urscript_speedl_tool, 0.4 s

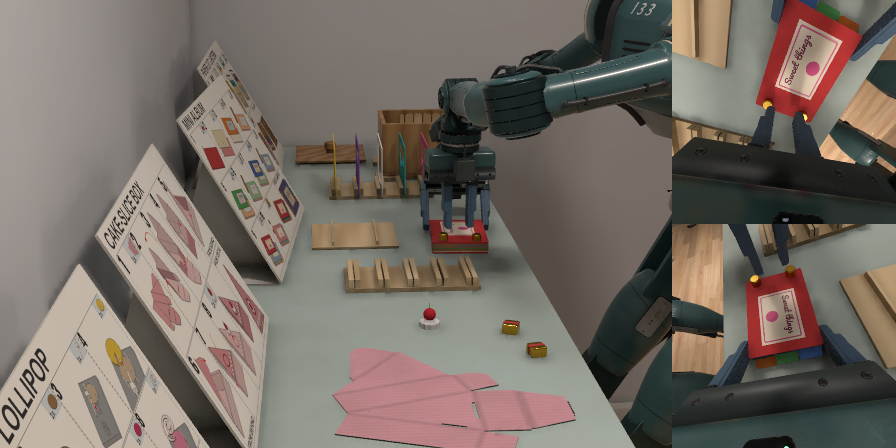R 205 577 1915, -3 67 -75, -100 -1 3, 94. L 198 540 1806, 0 100 -1, 99 1 12, 26. Base. Camera 597, 0 29 96, 100 2 0

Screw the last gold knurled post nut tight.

speedl(in_tool([0.000, 0.000, 0.000, 0.00, 0.00, 0.00]), a=5) # right
rq_move(51) # right
speedl(in_tool([0.010, -0.043, 0.000, 0.01, 0.00, -2.08]), a=5) # left
rq_move(194) # left
set_base([0.000, 0.000, 0.000])
